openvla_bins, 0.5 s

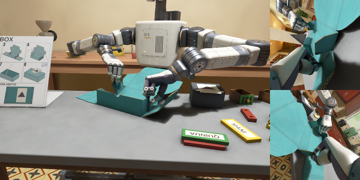R -89 -33 840, -4 99 10, 70 10 -70, 0, tips 15 38 124, 17 50 125, 6 44 68, -10 40 60, -21 40 54. L 51 51 672, -38 92 -10, 81 28 -52, 0, tips 14 -43 122, 16 -54 126, 6 -45 62, -10 -43 56, -22 -41 51. Base. Camera 287, 1 -95 -31

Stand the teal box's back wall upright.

125 134 123 120 136 126 1 128 128 128 128 128 128 128 128 125 128 129 126 128 129 126 128 128 128 128 128 128 1 128 128 128 128 128 128 128 128 128 128 128 128 128 128 128 128 128 128
